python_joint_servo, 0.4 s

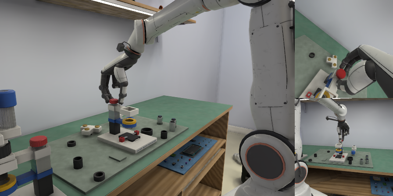R joints -3 4 101 4 47 -39, 645 91 176, -1 -1 -100, 93 36 -1, 39, tips 21 36 177, 34 96 178, 9 96 177, -14 57 94, -30 55 85. Torso joints 328. Base. Camera -117 462 359, 80 -56 -21, -57 -82 1
arm.servo_j([-0.055, 0.067, 1.770, 0.061, 0.822, -0.682])
arm.gripper.move(0.039)
arm.move_thumb(0.021, 0.036, 0.177)
arm.move_index(0.034, 0.096, 0.178)
arm.move_middle(0.009, 0.096, 0.177)
arm.move_ring(-0.014, 0.057, 0.094)
arm.move_little(-0.030, 0.055, 0.085)
torso.move(0.328)
base.move(0.000, 0.000, 0.000)

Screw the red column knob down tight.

arm.servo_j([0.036, 0.185, 1.626, 0.279, 1.124, -1.409])
arm.move_ring(-0.014, 0.057, 0.093)
arm.move_little(-0.029, 0.055, 0.084)
